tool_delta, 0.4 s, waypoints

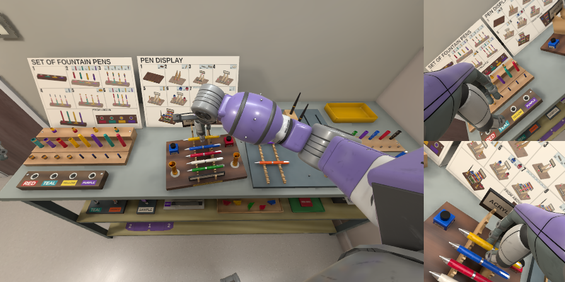R -36 466 410, 2 99 -14, -16 15 98, 7, tips 15 34 124, 24 56 126, 6 57 126, -10 41 59. L -501 323 206, 0 100 0, -16 0 -99, 28, tips 15 -25 124, 24 -68 125, 6 -68 125, -10 -40 66. Base. Head -21 50. Camera 590, 0 77 64, 100 0 0

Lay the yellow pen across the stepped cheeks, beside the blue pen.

R500507510500500500493t501507498i499496499m500497498r500500500 L500500500t500500500i500500499m500500500r500500500 E500500
